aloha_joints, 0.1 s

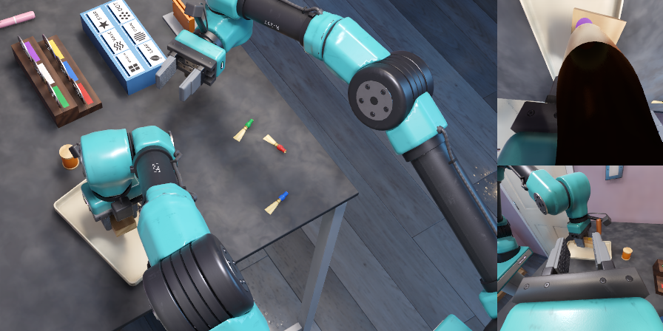R joints -2 57 46 70 98 78, 743 -65 211, -24 97 3, 97 24 1, 39. L joints -16 42 89 -23 56 17, 679 134 66, 0 0 -100, -24 -97 0, 40. Camera 43 488 1367, 36 -39 -85, -70 -72 4
[-0.287, 0.736, 1.561, -0.409, 0.985, 0.294, 0.42, -0.035, 0.986, 0.805, 1.218, 1.712, 1.368, 0.42]

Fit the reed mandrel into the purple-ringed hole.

[-0.278, 0.739, 1.586, -0.422, 0.949, 0.468, 0.01, -0.036, 0.986, 0.805, 1.218, 1.712, 1.368, 0.42]
